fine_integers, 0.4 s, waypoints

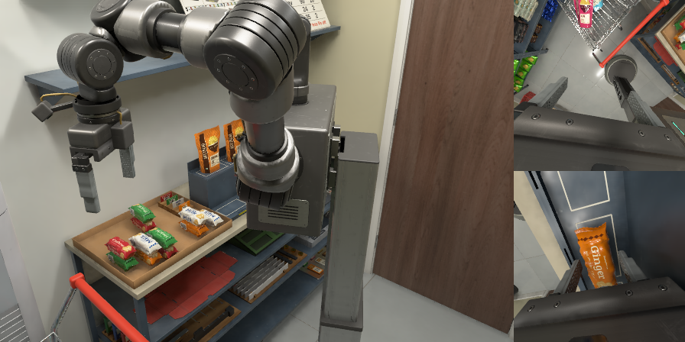R 286 -634 893, 0 0 -100, 89 -47 0, 66. L 296 447 1474, 0 0 -100, 0 -100 0, 110. Base. Camera -71 1017 1822, 19 -87 -45, -98 -21 0
28638,-63429,89316,-26875,-16241,16,6640,29642,44705,147427,-31414,-12,19,11000,0,0,0

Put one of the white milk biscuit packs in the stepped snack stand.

28426,-60102,95128,-27932,-14156,-253,6640,29607,44755,147421,-31418,-10,11,11000,-1,1,-2
